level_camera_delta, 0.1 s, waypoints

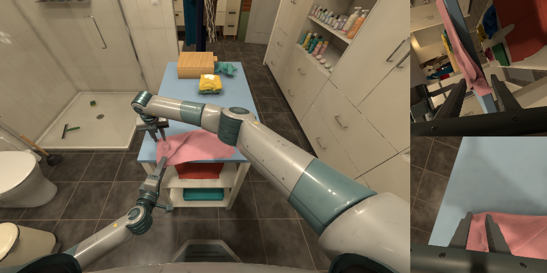R -226 614 499, -3 99 17, 98 0 19, 30. L -191 643 370, 10 26 96, -20 95 -23, 55. Base. Head 0 50. Camera 638, 0 77 64, 100 0 0

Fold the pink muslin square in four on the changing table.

R500504500500501500500 L500498503499500500505 B501500500 E499500
